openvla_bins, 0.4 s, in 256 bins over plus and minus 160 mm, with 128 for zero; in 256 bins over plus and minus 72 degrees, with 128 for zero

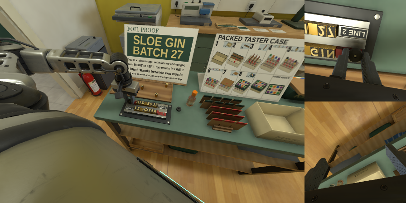R 418 155 129, 0 62 79, -85 -41 32, 110. L -117 -6 527, 0 62 79, -96 -22 18, 24. Base. Head 31 52. Camera 453, 0 -62 -79

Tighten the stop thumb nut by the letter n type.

128 128 128 128 128 128 255 128 128 128 128 161 171 0 128 128 128 128 128
